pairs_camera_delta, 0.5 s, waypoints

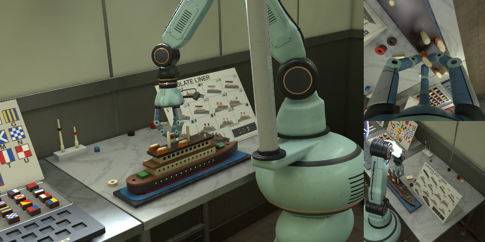R -32 39 1397, 7 98 16, -37 18 -91, 16, tips 0 -15 145, 16 9 146, -12 8 145. Base. Camera 1430, -6 -95 -30

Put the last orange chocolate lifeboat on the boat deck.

position x=+3 y=+1 z=+2 rotation rx=+2.9 ry=+1.7 rz=+0.2 grip=-15 thumb thumb_x=+1 thumb_y=+5 thumb_z=-2 index index_x=-17 index_y=-8 index_z=-9 middle middle_x=+9 middle_y=+0 middle_z=-3
